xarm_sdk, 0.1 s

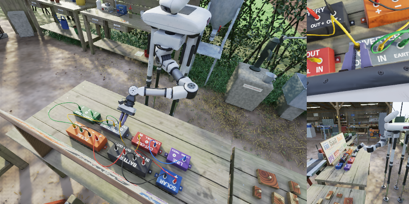R 778 -42 104, 73 0 -68, -1 -100 0, 12. Base. Camera 1208 311 854, -67 -24 -71, -42 90 9
arm.set_servo_cartesian([777.9, -41.8, 103.8, -179.9, -47.1, -0.5])
arm.set_gripper_position(89)
base.move(0.0, 0.0, 0.0)

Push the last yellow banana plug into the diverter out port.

arm.set_servo_cartesian([777.6, -40.4, 104.0, -179.6, -47.1, -0.7])
arm.set_gripper_position(3)
base.move(0.0, 0.1, 0.0)
